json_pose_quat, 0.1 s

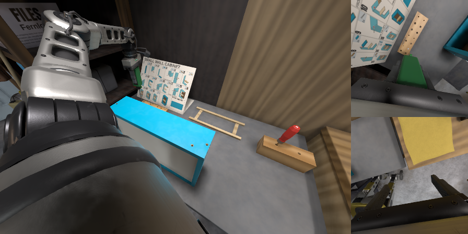R 359 -329 338, 0 -1 -100, 26 -97 1, 110. L 332 692 231, 0 0 -100, -80 -60 0, 42. Base. Head 50 44. Camera 93 63 543, 46 55 -70, 77 -64 0
{"right": {"position": [0.359, -0.329, 0.338], "rotation": [0.004, 0.991, 0.130, 0.000], "gripper": 0.110}, "left": {"position": [0.332, 0.692, 0.231], "rotation": [0.002, -0.893, 0.450, 0.000], "gripper": 0.042}, "base": [0.000, 0.000, 0.000], "head": [0.871, 0.769]}

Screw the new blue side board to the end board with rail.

{"right": {"position": [0.358, -0.330, 0.338]}, "left": {"position": [0.343, 0.692, 0.214], "rotation": [0.004, -0.893, 0.450, -0.003], "gripper": 0.031}}
